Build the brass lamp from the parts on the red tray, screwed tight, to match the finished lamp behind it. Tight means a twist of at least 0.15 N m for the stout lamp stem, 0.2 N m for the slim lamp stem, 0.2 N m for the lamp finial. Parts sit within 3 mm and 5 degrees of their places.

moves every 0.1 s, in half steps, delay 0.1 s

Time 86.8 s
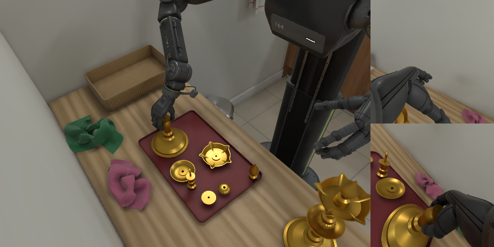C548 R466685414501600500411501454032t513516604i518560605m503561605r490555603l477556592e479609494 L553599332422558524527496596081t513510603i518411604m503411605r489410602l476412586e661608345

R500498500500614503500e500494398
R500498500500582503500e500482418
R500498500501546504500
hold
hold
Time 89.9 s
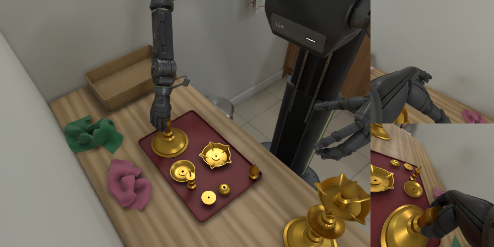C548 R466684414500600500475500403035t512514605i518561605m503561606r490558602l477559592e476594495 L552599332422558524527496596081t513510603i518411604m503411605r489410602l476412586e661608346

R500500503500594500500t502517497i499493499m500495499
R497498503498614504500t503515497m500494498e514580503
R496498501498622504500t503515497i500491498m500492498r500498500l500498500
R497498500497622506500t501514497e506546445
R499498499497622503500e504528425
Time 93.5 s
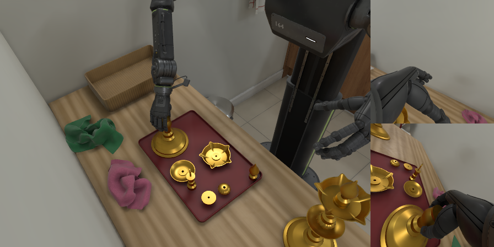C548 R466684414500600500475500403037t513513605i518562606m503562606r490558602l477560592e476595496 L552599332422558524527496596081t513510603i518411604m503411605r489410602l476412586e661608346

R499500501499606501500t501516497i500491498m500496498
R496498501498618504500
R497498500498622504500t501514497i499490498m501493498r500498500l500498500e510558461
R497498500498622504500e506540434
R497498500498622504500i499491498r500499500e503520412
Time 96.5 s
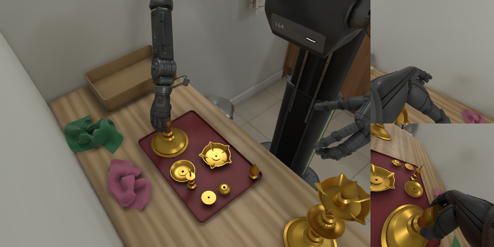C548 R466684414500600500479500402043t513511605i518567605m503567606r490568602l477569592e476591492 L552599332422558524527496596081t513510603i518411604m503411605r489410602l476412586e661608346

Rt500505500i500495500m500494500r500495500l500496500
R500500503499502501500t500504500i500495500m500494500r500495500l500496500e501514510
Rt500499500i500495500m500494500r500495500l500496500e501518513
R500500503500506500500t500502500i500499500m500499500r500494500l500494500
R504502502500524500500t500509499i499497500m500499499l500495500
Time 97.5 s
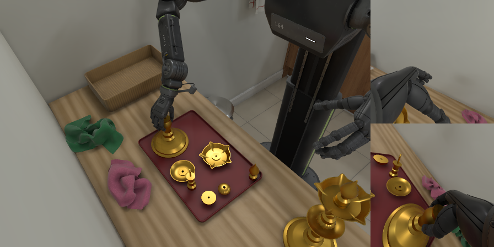C548 R466685414501600501426502432032t513517604i518561605m503562606r490556602l477558592e478606497 L552599332422558524527496596081t513510603i518411604m503411605r489410602l476412586e661608346

R497498500498622504500t501515497e504530422
R499498499499622501500e503512404
R499498501500600503500e501492408
R500498500500564503500
hold
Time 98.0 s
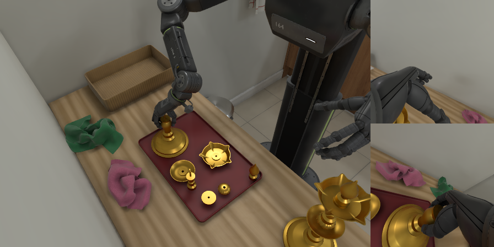C548 R465685414501600499400501502032t513516604i518561605m503561606r490555602l477556592e479609482 L552599332422558524527496596081t513510603i518411604m503411605r489410602l476412586e661608345

hold
hold
hold
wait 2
Rt501508499i500496499m500497499e499490490
R500498500501492501500t501500500i500499500m500499500e496478490
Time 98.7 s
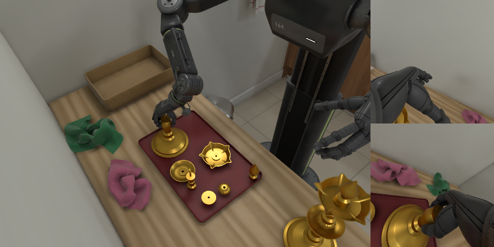C548 R465685414500600499400500506032t513516604i518560605m503561606r490555602l477556592e479608481 L552599332422558524527496596081t513510603i518411604m503411605r489410602l476412586e661608345

R501498501501460501500t500499500i500501500m500501500r500501500l500501500e491466508
R501498501501422501500t500499500i500502500m500502500r500502500l500502500
R503498503500396500500t500499500i500503500m500503500r500503500l500503500
R504500504500384500500t499498500i500503500m500503500r500504500l500504500
R505500506500378500500t499496500i500505500m500506500r500510500l500510500e495466562
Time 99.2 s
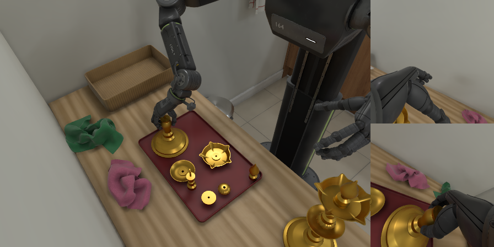C548 R465685413500600500407500464038t513512605i518563605m503564606r490557602l477558592e477601488 L553599332422558524527496596081t513510603i518411604m503411605r489410602l476412586e661608345

R505500506500376500500m500504499r500510500l501509500e496460545
R504500507500376500500t500499500r500508500l500508500e496458525
R505500506500384500500e496450498
R501498504496418501500m501500500e496458481
R499498501496456501500
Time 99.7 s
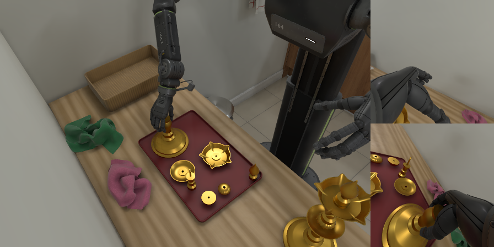C548 R466685414500600502468502405045t513510605i518567605m503568605r490568602l477570592e476592493 L552599332422558524527496596081t513510603i518411604m503411605r489410602l476412586e661608345

Ri499501500
hold
hold
hold
Rt500505500i500495500m500495500r500495500l500496500e501512510
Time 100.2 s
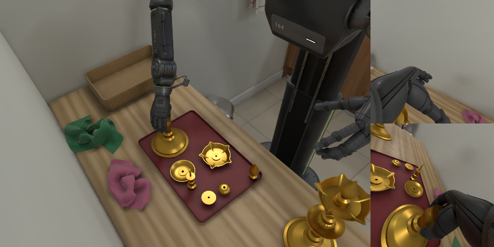C548 R466685414500600500479500402045t513510605i517568605m504568605r490568602l477570592e476590491 L552599332422558524527496596081t513510603i518411604m503411605r489410602l476412586e661608345

hold
R503500503499502501500t500505500i500495500m500495500r500495500
Rt500504500i500495500m500495500r500495500l500497500
R501500501499504501500t500499500i500495500m500495500r500494500l500496500
R501500501500510500500t500502500i500499500m500499500l500495500
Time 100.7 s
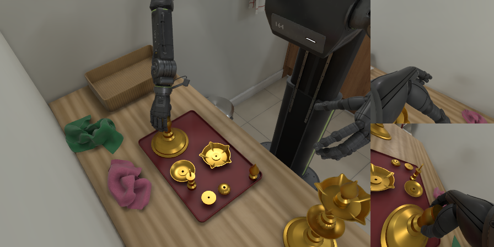C548 R466685414499600500478500402035t513514605i517562605m504562606r490561603l477565592e476592493 L552599332422558524527496596081t513510603i518411604m503411605r489410602l476412586e661608345

R504502502500542500500t501509498i500498499m500499499l500495500
R501500501500578500500t501516497i500495499m500498499
R499498501499606501500t501516497i500494499m500497499e515584522
R496498501497618503500t502515497i500493499m500494499r500499500
R496498498498622504500i500491498m500493498r500498500l500498500e508554459
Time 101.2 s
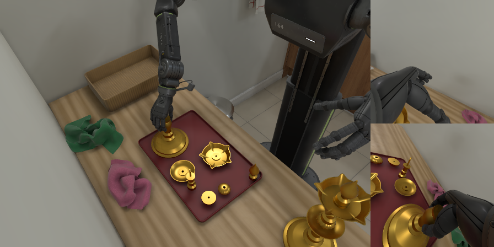C548 R466685414501600501439502421033t513517604i518562605m504563605r490558602l477559592e478605498 L552599332422558524527496596081t513510603i518411604m503411605r489410602l476412586e661608345

R496498498498622504500e506542434
R497498500498622504500i499492499e502518415
R499498501498614504500e500492401
R499498501500582503500
Re500486448
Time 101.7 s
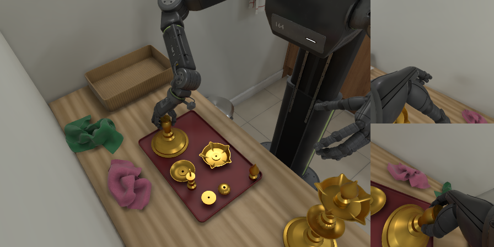C548 R465685414501600499400501493032t513516604i517561605m504562605r490556602l476557592e479609483 L552599332422558524527496596081t513510603i518411604m503411605r489410602l476412586e661608345

R501498501501518501500
hold
hold
hold
Rt500508499i500496500m500497500
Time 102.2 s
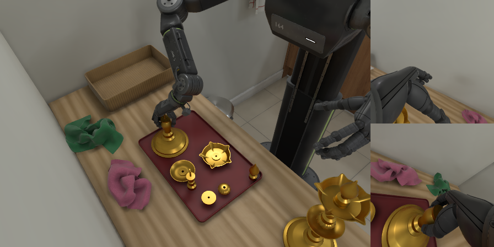C548 R465685414500600499400500506032t513516604i517561605m504562605r490556602l476557592e479608480 L552599332422558524527496596081t513510603i518411604m503411605r489410602l476412586e661608345

R501498501501492501500t500501500i500500501m500499500e497484494
R501498501501460501500t500499500i500501500m500501500r500501500l500501500e493470510
R501498501501424501500t500499500i500502500m500502500r500502500l500502500
R503500503501396501500t500498499i500502499m500503499r500503500l500503500
R504500504500384500500t499498500i500503500m500503500r500504500l500504500
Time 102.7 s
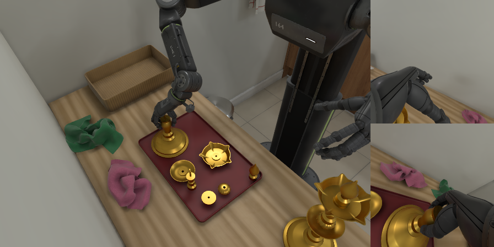C548 R465685413500600500404500472038t514513605i517563606m504564605r490558602l476559592e477603485 L553599332422558524527496596081t513510603i518411604m503411605r489410602l476412586e661608346

R504500504500378500500t499496500i500506500m500504500r500509500l500509500e494462563
R505500506500376500500i500505500r500510500l500510500
R505500506500376500500t499499500e496458525
R505500506500384500500e496450496
R501498504497418500500e498460489
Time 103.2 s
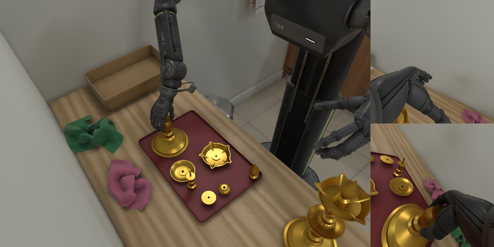C548 R466685414500600502461502408045t513510605i517568606m503568605r490568602l476570592e476594494 L552599332422558524527496596081t513510603i518411604m503411605r489410602l476412586e661608345

R499496501496456501500
hold
hold
hold
hold
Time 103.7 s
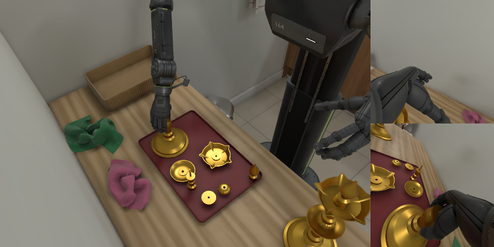C548 R466685414500600500479500402045t513510604i517569606m503568605r490569602l476570592e476591492 L552599332422558524527496596081t513510603i518411604m503411605r489410602l476412586e661608346

Rt500506500i500495500m500495500r500495500l500497500
hold
R503500503500502500500t500506500i500495500m500495500r500495500l500497499
Rt500499500i500494500m500495500r500494500l500497499e501514510
R501500501499504501500t500499500i500494500m500495500r500494500l500496500
R503500503500512500500t500501500i500498500m500499500r500494500l500493500
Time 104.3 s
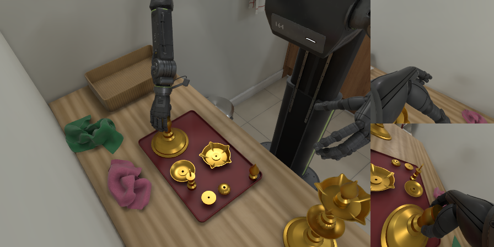C548 R466685414500600500478500402036t512513605i518562606m503561606r490560603l477565591e476593494 L552599332422558524527496596081t513510603i518411604m503411605r489410602l476412586e661608345

R504502502500542500500t501509499i500497499l500493500e509558536
R503502503500578500500t502515498i500495499m500499499
R499500501499604501500t502517496i500493498m500496498e515582519
R496498501497618503500t502514497i500493498m500495498
R494498500498622504500t501514497i499490498m500492498r500498500l500498500e508554459
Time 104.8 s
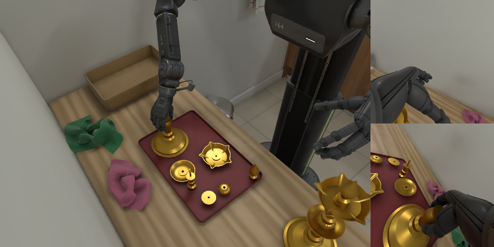C548 R466685414501600501433502426032t513517604i518561605m503562605r490557603l477558591e478606498 L552599332422558524527496596081t513510603i518411604m503411605r489410602l476412586e661608346

R496498501498622504500e505536435
R497498500498622504500m500494499e503518412
R499498501498616504500t499515497i499491498e500492401
R499498501500584503500
R500498503501546504500e500486448
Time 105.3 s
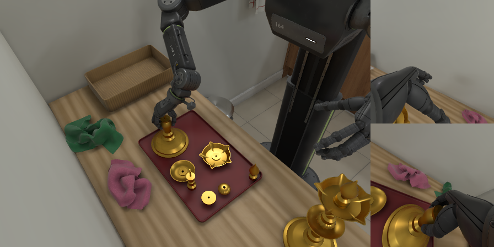C548 R465685413501600499400501493032t513516604i518560605m503561605r490555603l476556592e479609483 L552599332422558524527496596081t513510603i518411604m503411605r489410602l476412586e661608345

R500498503i500492498r500498499
hold
Rt500511498i500494499m501496499
Ri499495499
Rt500506499i499497499m500498499r500499500
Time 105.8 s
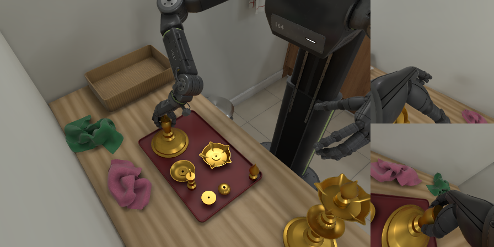C548 R465685413500600499400500506033t513515604i518560605m504561605r489554602l476556592e479608480 L552599332422558524527496596081t513510603i518411604m503411605r489410602l476412586e661608345

Rt500501500i500499500m499500500r500501500e499490493
R501498501501478501500t500499500i500501500m499501500l500501500e494474503
R503498503501440501500t500499500i500502500m500502500r500502500l500502500
R503498503501406501500t500499500i500502500m500502500r500503500l500503500
R504500504500388500500t499498500i500503500m500503500r500504500l500504500
R504500504500380500500t499496500i500506500m500505500r500510500l500510500
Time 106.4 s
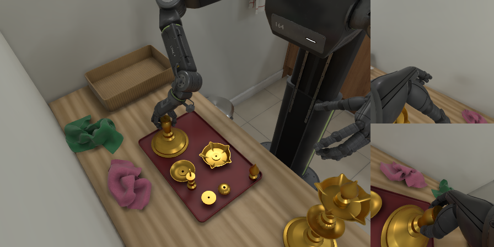C548 R465685413500600500404500472038t514513605i518562605m503564606r489557602l476559592e477602487 L553599332422558524527496596081t513510603i518411604m503411605r489410602l476412586e661608345

R504500504500378500500r500511500l501509500e496460554
R505500506500378500500t499499500e496456537
R507500507500376500500l500504500e495450510
R503498506497398500500t500501500e496452490
R500496503496438501500
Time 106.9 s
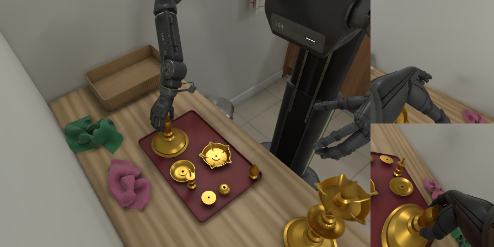C548 R466685414500600502461502408045t512510605i518568605m503568606r489568602l477569592e476593493 L552599332422558524527496596081t513510603i518411604m503411605r489410602l476412586e661608346

hold
hold
hold
hold
Rt500503500i500497500m500497500r500497500l500497500
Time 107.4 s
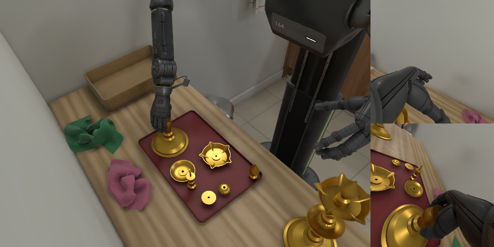C548 R466685414500600500479500402045t513510605i518568605m503568606r489569602l477570592e476591492 L552599332422558524527496596081t513510603i518411604m503411605r489410602l476412586e661608346

Rt500505500i500495500m500495500r500495500l500495500
R501500501t500505500i500495500m500494500r500495500l500495500e501512510
R501500501500502500500t500505500i500495500m500494500r500495500l500495500
R501500501500504500500t500500499i500495500m500494500r500495500l500495500
R501500501500510500500i500499500m500499500r500494500l500494500
R504502502500542500500t500507499i500497499m500498499r500495500
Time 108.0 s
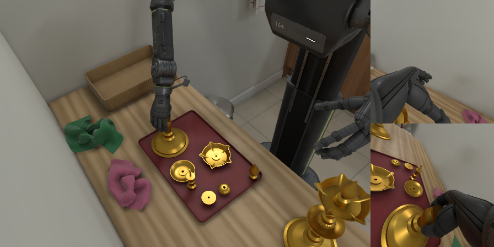C548 R466685414500600500477500403035t513513604i518562606m503562606r489561602l477562592e476593494 L552599332422558524527496596081t513510603i518411604m503411605r489410602l476412586e661608346

R501502501500578500500t501514499i499495499m500498499e513580537
R497500503499606501500t502517497i499494498m501496498
R496498501498618504500i499494499m501495498
R496498498497622506500t502515497i500491498m500492498r500498500l500498500e510558461
R496498498498622504500e506540434
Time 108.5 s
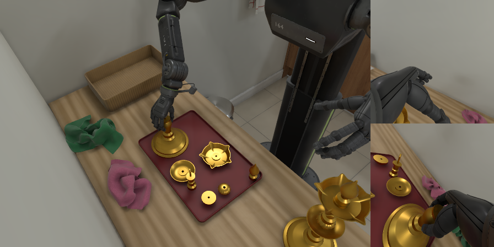C548 R466685414501600501426502432033t513517604i518562605m504562605r489556602l477558592e479608496 L553599332422558524527496596081t513510603i518411604m503411605r489410602l476412586e661608345

R497498500498622504500t500515497m500493499e502518415
R497498500500614503500e500492401
R499498501500582503500e500484418
R499498501
R499498501501518504500
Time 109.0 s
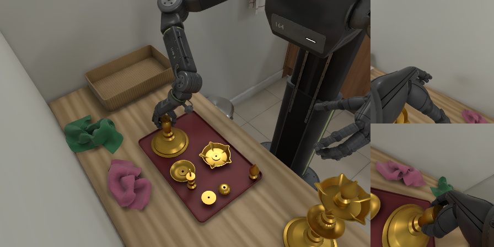C548 R465685414501600499400501504032t513516604i518560605m503561606r489555602l477557592e479608481 L552599332422558524527496596081t513510603i518411604m503411605r489410602l476412586e661608345

hold
hold
hold
Rt501508499i499496500m500497499e499490493
R501498501500492500500t500501500i500501500m500501500
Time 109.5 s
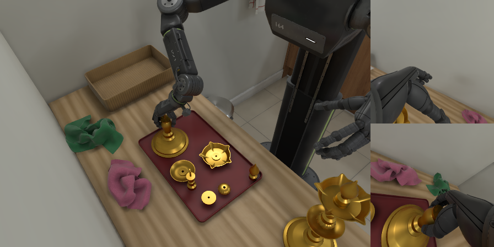C548 R465685414500600499400500506033t512515605i518560605m503561606r489555602l477557592e479608480 L552599332422558524527496596081t513510603i518411604m503411605r489410602l476412586e661608345

R501498501500460500500t500499500r500501500l500501500e491466514
R501498501501422501500t500499500i500502500m500502500r500502500l500502500
R503500503501396501500t500499500i500502500m500502500r500503500l500503500
R505500506501384501500t499498500i500503500m500503500r500504500l500504500
R505500506500378500500t499496500i500505500m500506500r500510500l500509500
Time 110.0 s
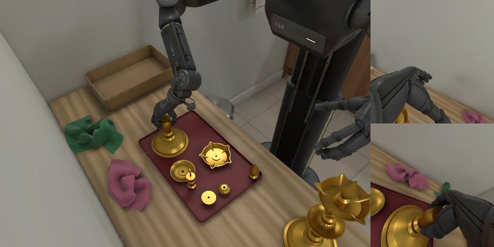C548 R465685413500600500407500464038t513512605i518563605m503564606r489557602l477559592e477601488 L553599332422558524527496596081t513510603i518411604m503411605r489410602l476412586e661608345

R505500506500376500500r500511500l501508500
R504500507500376500500t500499500i500503500m500503499l501507500e496458525
R505500506500384500500l500504500e496448498
R501498504497418500500e496458481
R499498501496456501500t500501500
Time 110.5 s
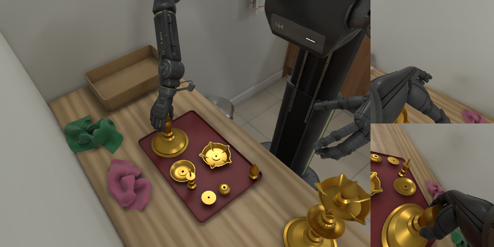C548 R466685414500600502467502405045t513510605i518567605m503569605r489569602l477569592e476592493 L552599332422558524527496596081t513510603i518411604m503411605r489410602l476412586e661608345

Rm500499500
R500498503i499501500
hold
hold
Rt500505500i500495500m500495500r500495500l500496500
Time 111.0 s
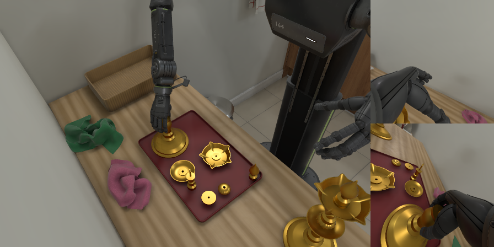C548 R466685414500600500479500402044t513511605i517568605m503568605r489569602l477570592e476591492 L552599332422558524527496596081t513510603i518411604m503411605r489410602l476412586e661608346

hold
Rt500505500i500495500m500495500r500495500l500496500e501512510
R501500501500502500500t500499500i500495500m500495500r500495500l500496500
R501500501500504500500i500495500m500495500r500495500l500496500
R503500503500512500500t500503499i500499500m501500500r500495500l500494500
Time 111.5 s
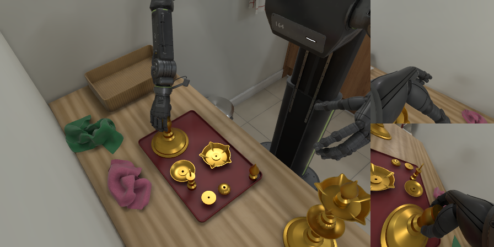C548 R466685414500600500478500402036t513512605i517562605m503561605r489561602l477563592e476593493 L552599332422558524527496596081t513510603i518411604m503411605r489410602l476412586e661608346

R504502502500542500500t501511498i500498499m500500499
R503502503500578500500t501515498i500494499m500498499e513578537
R499498501499606501500t501515498i500493499m500495499
R496498501497618503500t503514498i500492499m500493499r500499500
R496498498496622504500t504514497i499491498m500492498r500498500l500498500e510558461
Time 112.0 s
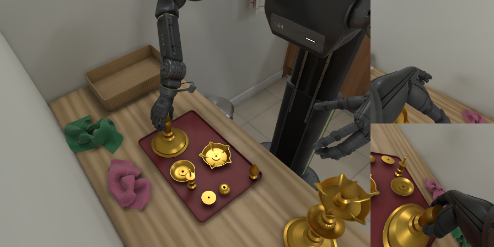C548 R466685414501600501427502432032t509516604i519561605m503562605r489557602l477559592e478605498 L552599332422558524527496596081t513510603i518411604m503411605r489410602l476412586e661608345

R496498498497622506500e506540437
R497498500498622504500t507515497e503518412
R499498501498616504500t510516497e502496400
R500498500500584503500e500484418
hold
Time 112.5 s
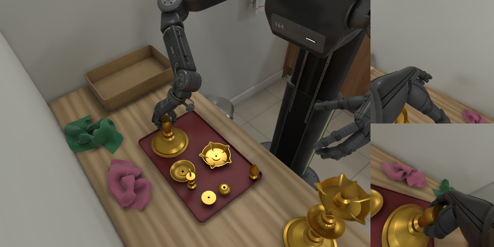C548 R465685414501600499400501498032t508515604i518560605m503561605r489556602l477557592e479609483 L552599332422558524527496596081t513510603i518411604m503411605r489410602l476412586e661608345

Rt511517497m500495499
R500496500500508503500
Rt513517497
hold
hold
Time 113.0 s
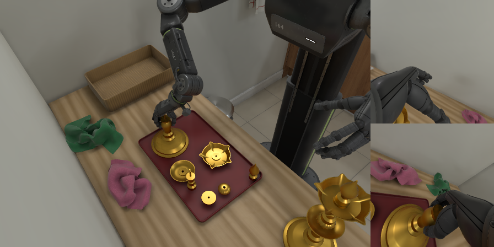C548 R465685414500600500400500506032t508515604i518560605m503560605r489556602l477557592e479608480 L552599332422558524527496596081t513510603i518411604m503411605r489410602l476412586e661608345

Rt507509499i499496499m500498499
Rt499500500i500499500m500501500e499490493
Rt500499500i500501500r500501500l500501500
Rt500499500i500502500m500502500r500502500l500502500
Rt501499500i500502500m500502500r500503500l500503500
Rt501498500i500503500m500503500r500504500l500504500
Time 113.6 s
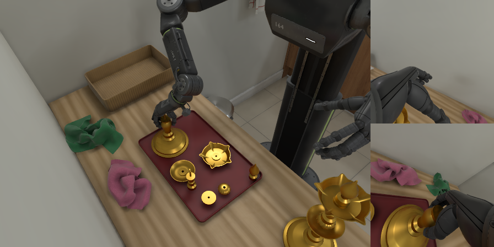C548 R465685414500600499400500506037t507513604i518562605m503563605r489558602l477559592e479607480 L552599332422558524527496596081t513510603i518411604m503411605r489410602l476412586e661608345

Rt503493500i500508500m500508500r500511500l500513500
Rt505491500i500511500m500510500r500512500l501513500
Rt504494500r500512500
Ri499504500m501504500
Rt501500500l500501500
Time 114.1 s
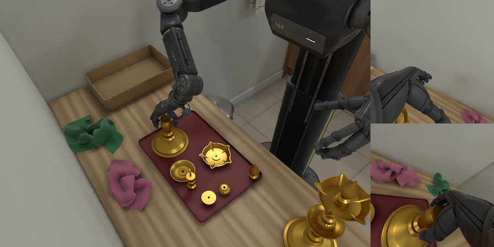C548 R465685414500600499400500506056t511505604i518573605m503573605r489573602l478573592e479607480 L552599332422558524527496596081t513510603i518411604m503411605r489410602l476412586e661608345

Rt501500500l500501500
R501498501l499502500
Re499490490
R501486501e496476490
R501468501e493458490
R501444501e490436493
